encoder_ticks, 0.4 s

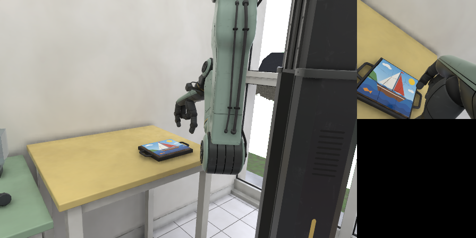R joints 82 -11 141 21 -98 -27, 218 -319 886, 1 -1 -100, 70 -72 1, 46, tips 21 11 148, 20 100 149, 8 52 89, -13 48 79. Torso joints 616. Camera 94 597 1138, 16 -96 -24, -98 -17 4
2977,1924,3653,2289,937,1745,46,21,11,148,20,100,149,8,52,89,-13,48,79,616

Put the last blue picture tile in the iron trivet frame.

3004,1959,3665,2303,880,1742,50,19,9,148,19,103,150,8,52,90,-13,48,79,615
